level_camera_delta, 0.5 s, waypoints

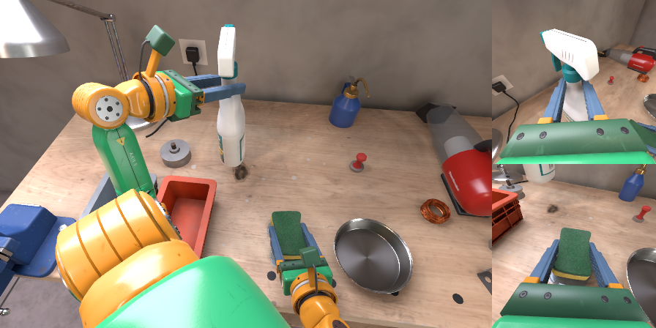R 89 521 234, -10 43 89, 99 1 11, 56. L -27 283 414, 68 31 66, 70 0 -72, 30. Camera 557, 0 78 62, 100 0 0

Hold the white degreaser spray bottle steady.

R503516500500501499497 L499498499500500500494
